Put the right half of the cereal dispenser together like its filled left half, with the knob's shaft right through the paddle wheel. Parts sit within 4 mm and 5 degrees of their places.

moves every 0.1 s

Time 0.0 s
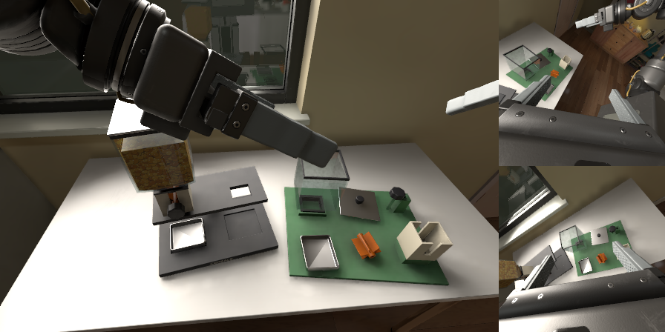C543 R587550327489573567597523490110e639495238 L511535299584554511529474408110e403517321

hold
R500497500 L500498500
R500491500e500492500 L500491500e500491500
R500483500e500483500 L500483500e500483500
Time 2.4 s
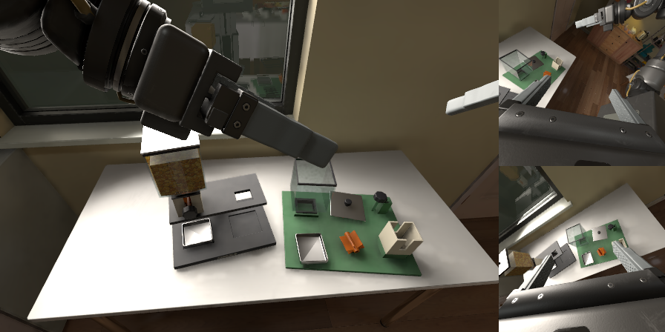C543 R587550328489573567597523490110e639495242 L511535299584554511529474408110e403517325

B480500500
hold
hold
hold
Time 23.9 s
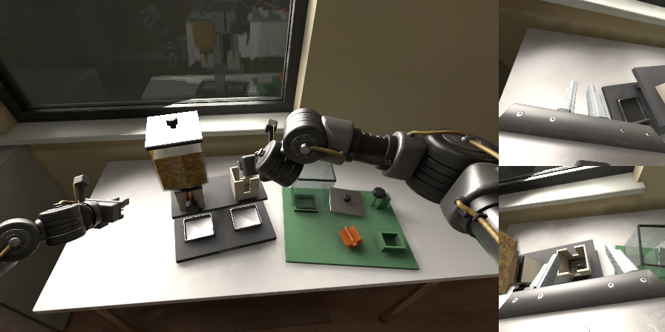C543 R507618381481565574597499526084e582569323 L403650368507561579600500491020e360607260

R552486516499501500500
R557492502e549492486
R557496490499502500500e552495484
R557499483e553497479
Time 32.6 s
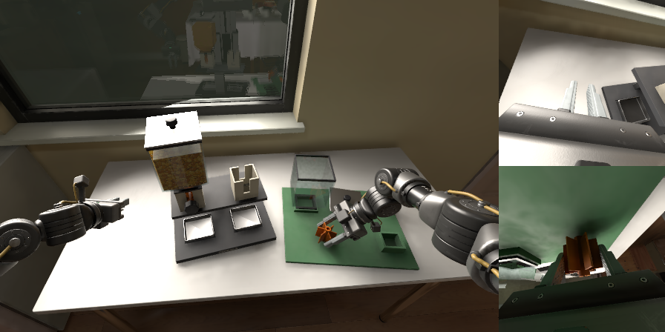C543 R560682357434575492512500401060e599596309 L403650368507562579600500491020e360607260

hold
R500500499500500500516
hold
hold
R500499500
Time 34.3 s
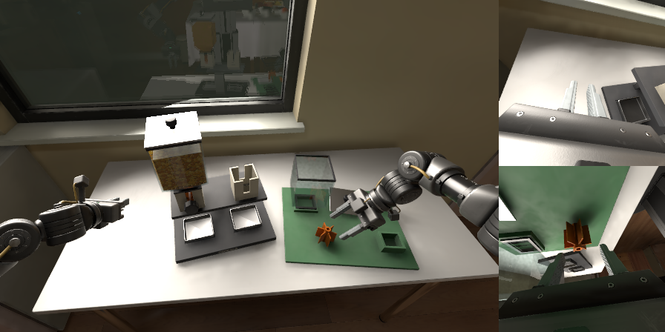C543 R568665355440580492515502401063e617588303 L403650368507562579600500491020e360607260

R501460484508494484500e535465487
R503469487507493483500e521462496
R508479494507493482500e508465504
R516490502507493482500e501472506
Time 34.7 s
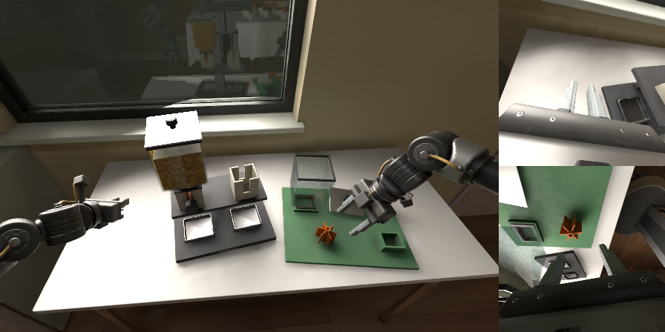C543 R571652351460592497525508403063e627575301 L403650368507561579600500491020e360607260

R522498507507492482500e496479508
R527505511507492483500e493482510
R529508514507493482500e491483510
R530508516508493482500
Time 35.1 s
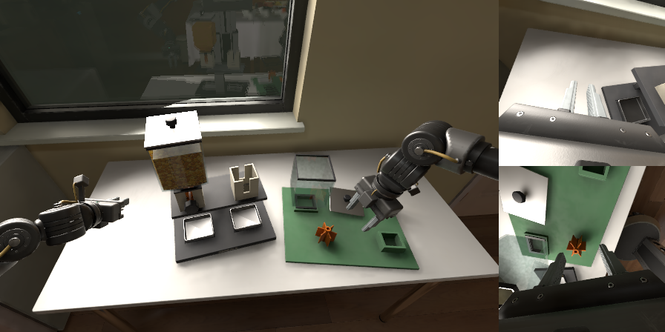C543 R581653354484599504536510407063e625567304 L403649368507561579600500491020e360607260

R529508516508493482500
R530508516508493482500
R529507517508493482500
R528506520508493482500
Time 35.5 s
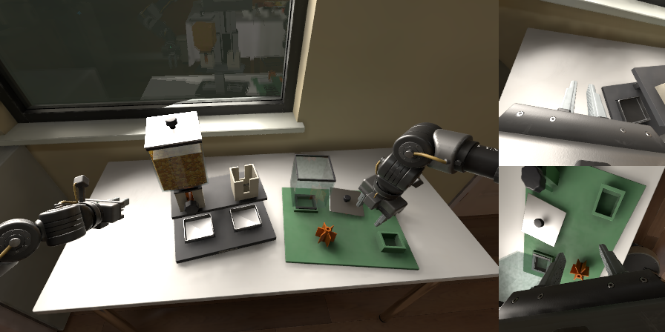C543 R592656361507599515548510413063e622565306 L403650368507561579600500491020e360607260

R527504524508493482500
R525501529508493482500
R524499533508493482500
R522497536508494482500
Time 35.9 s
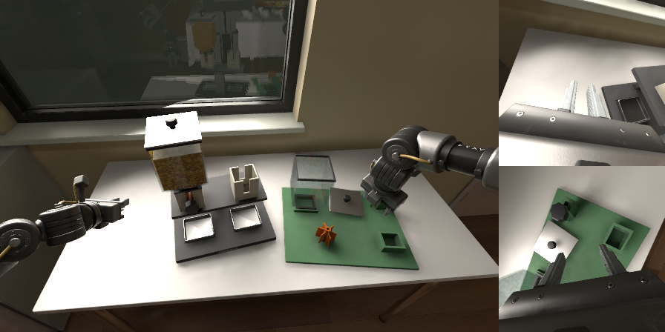C543 R602657372528592527558506419063e616565310 L403650368507562579600500491020e360608260

R519496537508494484500
R514495532506495487500
R510496524504496491500
R505498513502498495500
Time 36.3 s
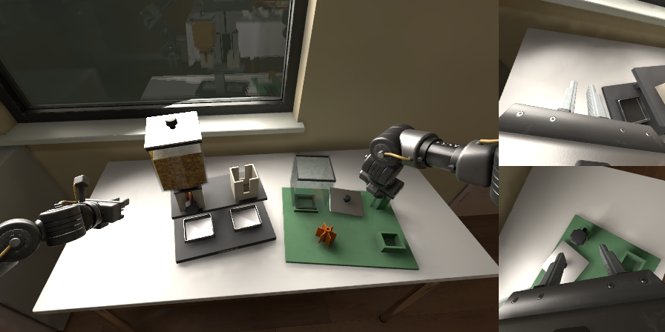C543 R609655385542583536564501423063e608566314 L403650368507562579600500491020e360607260

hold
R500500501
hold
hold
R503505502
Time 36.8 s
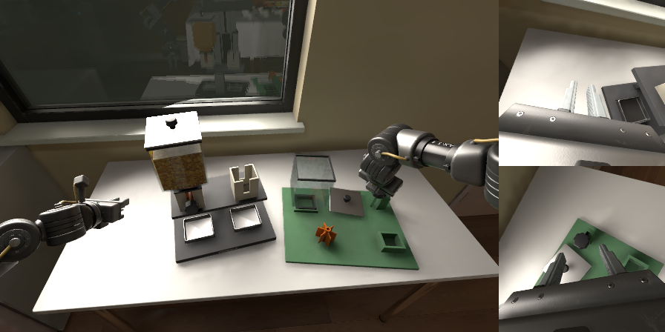C543 R609655386543582537565500424063e607567315 L403650368507561579600500491020e360607260

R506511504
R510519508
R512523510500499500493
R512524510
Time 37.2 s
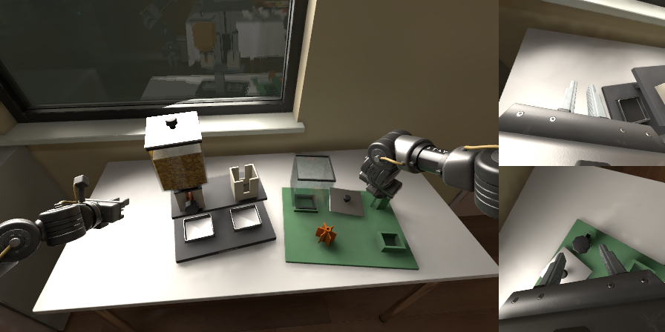C543 R612661389543582537565500424063e604572315 L403650368507561579600500491020e360607260

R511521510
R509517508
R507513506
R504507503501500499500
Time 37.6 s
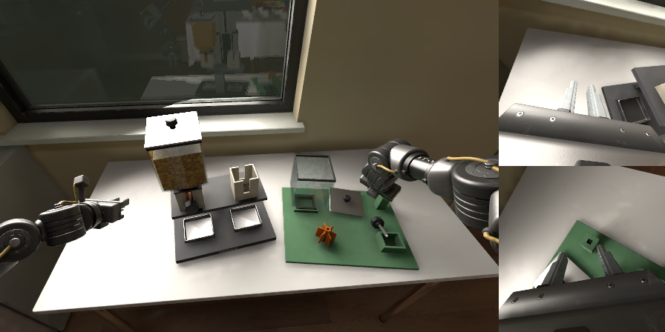C543 R616668392543582537565500424056e600578316 L403650368507562579600500491020e360607260

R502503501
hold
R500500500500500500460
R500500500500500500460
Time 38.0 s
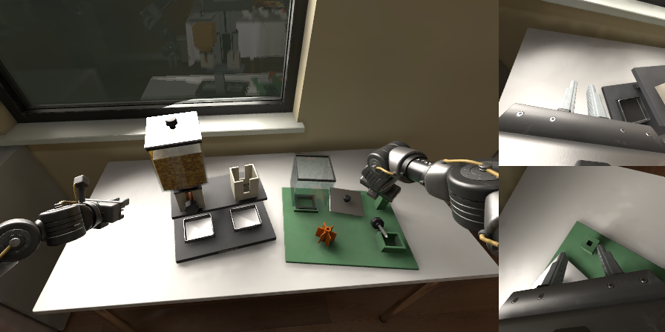C543 R617669393544582538565500424056e599579316 L403650368507561579600500491020e360607260

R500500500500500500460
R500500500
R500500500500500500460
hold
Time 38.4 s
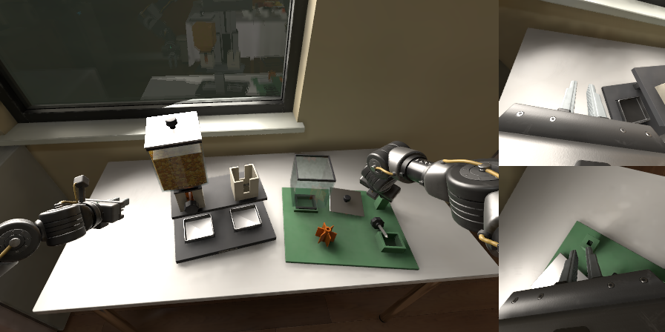C543 R617669393544582538565500424016e599579316 L403650368507561579600500491020e360607260

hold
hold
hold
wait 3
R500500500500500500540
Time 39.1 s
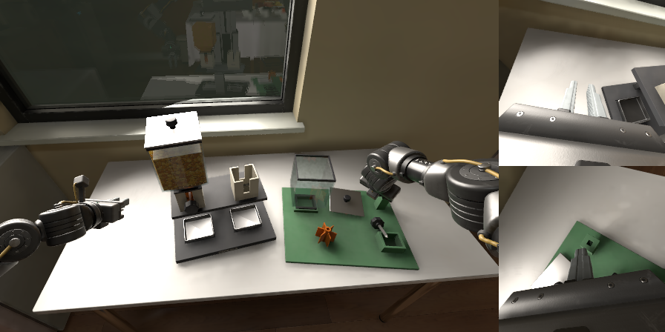C543 R617669393544582538565500424000e599579316 L403650368507561579600500491020e360607260

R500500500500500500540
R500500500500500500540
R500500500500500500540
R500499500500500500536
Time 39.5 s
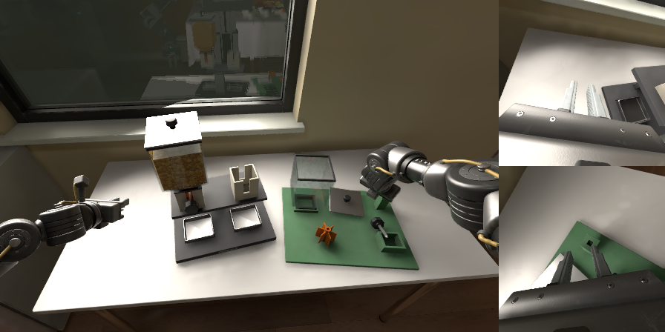C543 R617670393544582538565500424042e599579316 L403650368507561579600500491020e360607260

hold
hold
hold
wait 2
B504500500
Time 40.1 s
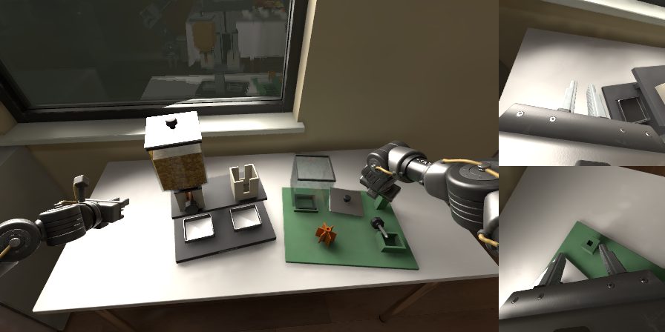C543 R617669393544582538565500424063e599579316 L403650368507561579600500491020e360607260

B517500500
R500501500 B532500500
B541500500
B538500500
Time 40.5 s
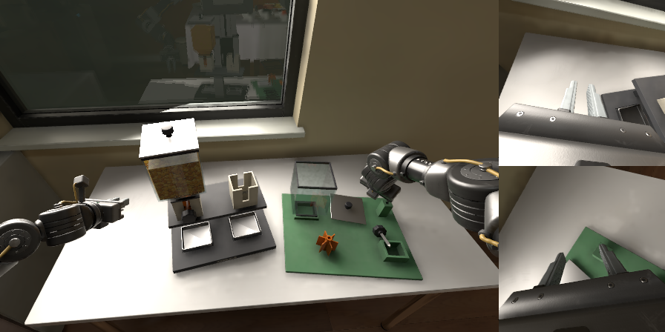C543 R617669393544581538565500424063e599579316 L403650368507561579600500491020e360608261

B525500500
hold
hold
hold
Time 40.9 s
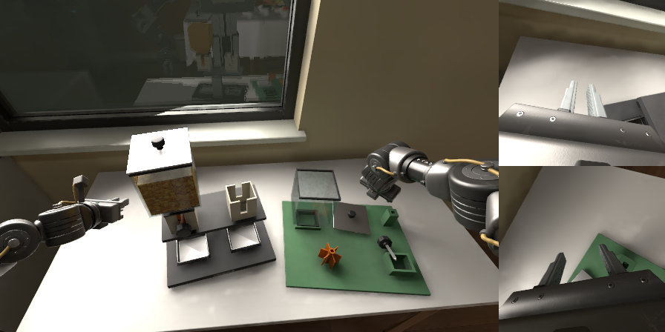C544 R617670391544582537565500424063e599578313 L403650367507562578600500491020e359607257

hold
hold
hold
hold
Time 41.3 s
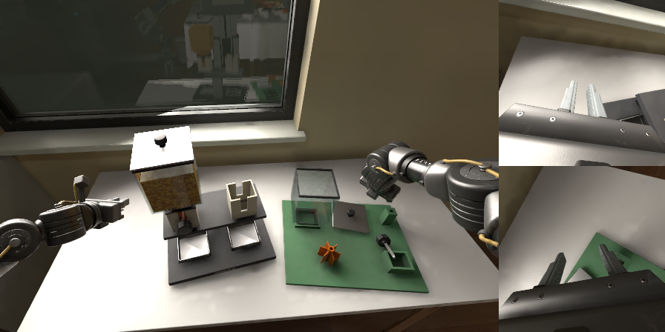C543 R617670392544582538565500424063e599579315 L403650368507562578600500491020e360607259

hold
hold
hold
hold
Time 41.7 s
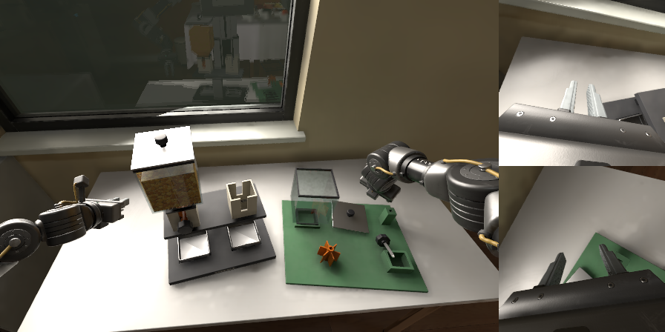C543 R617669393544581538565500424063e599579316 L403650368507561579600500491020e360608261

R499497498498498501500
R498490492496495502500
R498483486493492504500
R497482481489489506500
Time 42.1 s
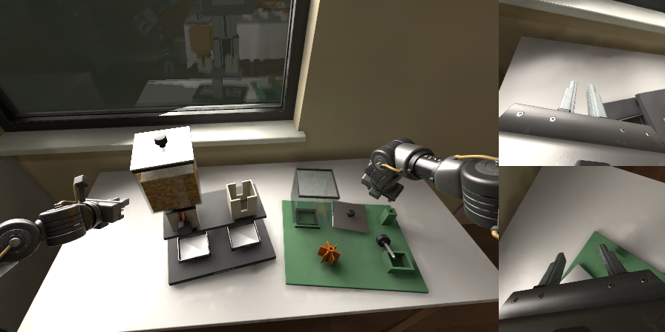C543 R616666390540584536570498428063e604575315 L403650368507561579600500491020e360608260

R496483478487487507500
R495488477487487507500
R495492476487487507500
R495497476486486507500
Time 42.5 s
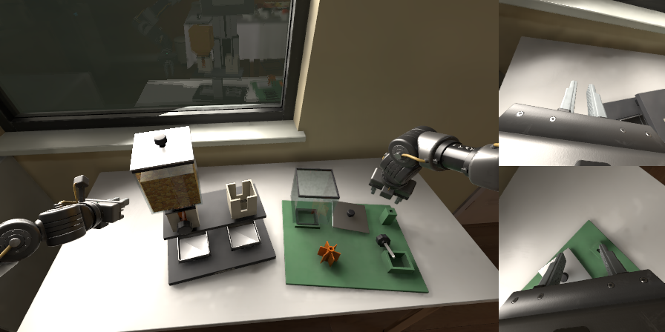C543 R614661381526593527581494442063e613567312 L403650368507561579600500491020e360607260

R496499475486486507500
R495501475486486508500
R496501475487486508500
R496502476487486507500
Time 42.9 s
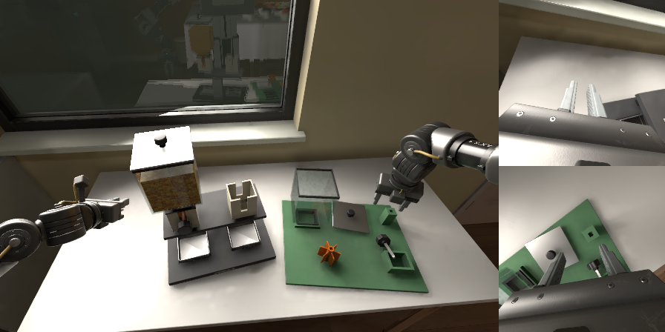C543 R612661372513598513592493461063e616564310 L403650368507562579600500491020e360607260

R496505475487486507500
R496508476486487507500
R496512476487487507500
R496514478488488506500
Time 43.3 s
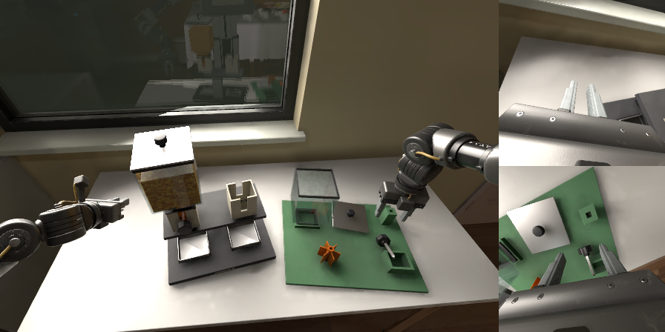C543 R611664362503600496598497479063e615565311 L403650368507561579600500491020e360607260

R497513482491490505500
R498509488494494503500
R499505493496497502500
hold
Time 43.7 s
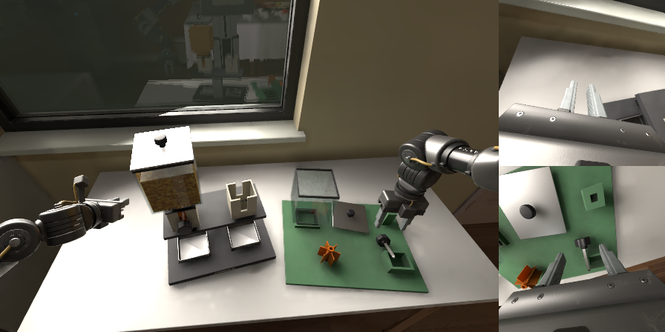C543 R610668357498599487599500489063e612568312 L403650368507561579600500491020e360607260

hold
hold
R501506500
R501514499
